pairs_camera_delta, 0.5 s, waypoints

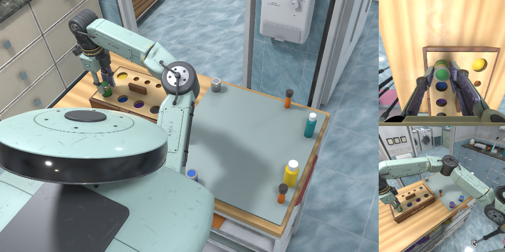R -291 -141 1332, 8 66 75, 46 -69 56, 34. Base. Camera 997, -8 -65 -75

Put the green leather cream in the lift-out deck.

position x=+2 y=+9 z=+11 rotation rx=+0.1 ry=+0.0 rz=+0.0 grip=-34 | base forward=+0 left=+0 turn_left=+0.0
